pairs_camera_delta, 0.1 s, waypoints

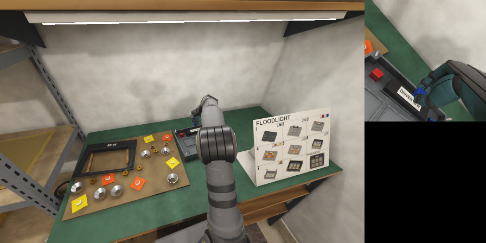R 73 10 809, 0 79 61, -32 -58 75, 10, tips 12 26 105, 18 47 106, 3 49 105. Base. Camera 619, 0 -79 -62

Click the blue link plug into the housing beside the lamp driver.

position x=+75 y=-14 z=+29 rotation rx=+0.6 ry=-0.8 rz=-0.7 grip=-10 thumb thumb_x=+2 thumb_y=+13 thumb_z=-4 index index_x=-1 index_y=-11 index_z=-4 middle middle_x=+0 middle_y=-3 middle_z=-1 | base forward=+0 left=+0 turn_left=+0.0
